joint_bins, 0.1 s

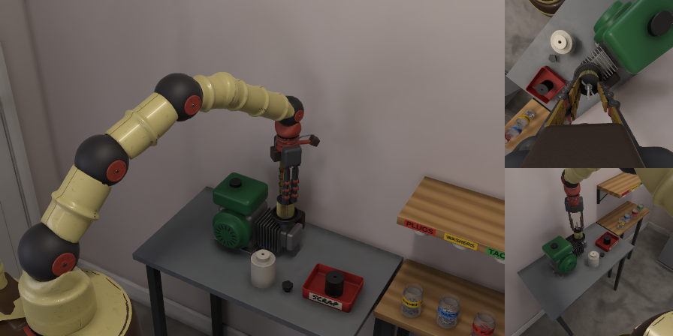R joints 1 45 16 61 0 57 -155, 784 -9 242, 0 1 -100, 44 90 0, 38. Torso joints 331. Camera -454 -1113 1483, 58 58 -57, 70 -71 -1

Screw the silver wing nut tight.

128 128 128 128 128 128 128 14 128
